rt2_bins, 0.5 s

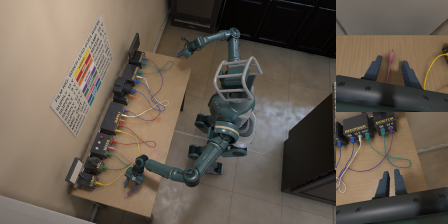R 443 -333 982, 61 0 -79, -1 -100 0, 12. L 511 616 841, 22 68 -70, 95 -30 1, 46. Base. Camera 239 851 2429, 10 -44 -89, -97 -25 2

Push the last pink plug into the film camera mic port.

0 128 128 128 128 128 128 227 134 145 94 128 128 132 194 128 128 128
